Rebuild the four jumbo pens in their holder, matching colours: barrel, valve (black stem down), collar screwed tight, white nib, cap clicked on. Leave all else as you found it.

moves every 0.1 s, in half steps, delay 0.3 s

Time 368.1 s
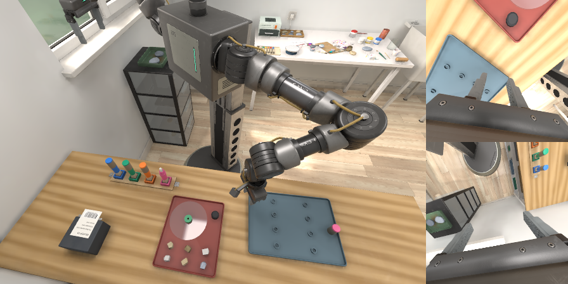C552 R382574445494600507477505403110e389501505 L538680324500600500468500595044e591586337

L610514468e539502563
L610512468e530502552
L610512470e523502543
L612514468
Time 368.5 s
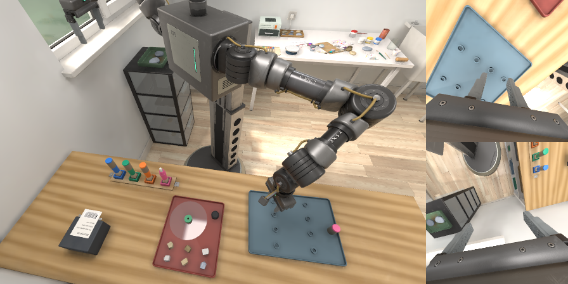C552 R382574445494600507477505403110e389501505 L561682317500600500468500595044e602585351

L612512468
L612512468
L612512468e500498498
L612514468e495504487
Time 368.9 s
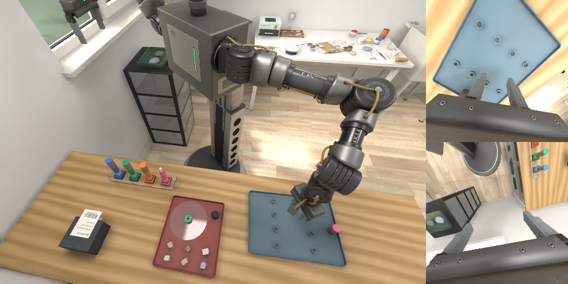C552 R382574445494600506477505403110e389501505 L583685311500600500468500595044e606585358

L610514470e490508479
L596516472e485510474
L575520476
L546524485
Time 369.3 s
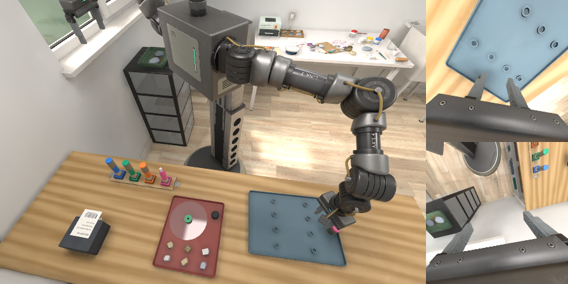C552 R382574445494600506477505403110e389501505 L605687304500600500468500595044e605585356

L523526493
L508520497
L502512500
hold
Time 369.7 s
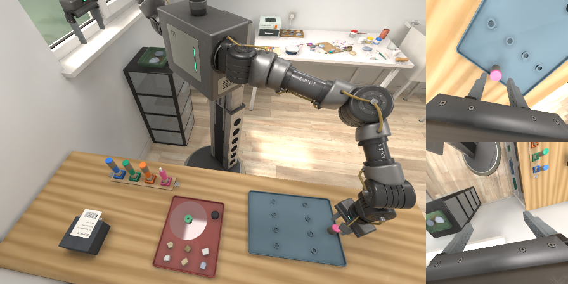C552 R382574445494600507477505403110e389501505 L616692301500600500468500595044e602588350

hold
L500500500
hold
hold
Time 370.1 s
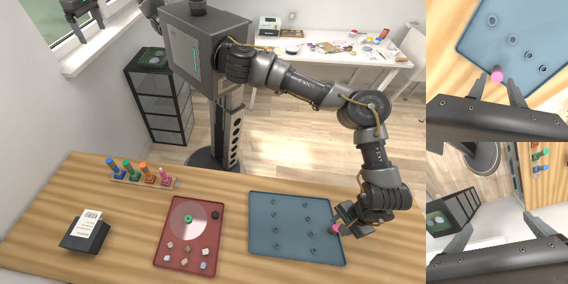C552 R382574445494600507477505403110e389501505 L617694301500600500468500595044e601588350

L500516500
L500534502
L500544502
L500540500
L502528498e492528497
L500514500e499528506
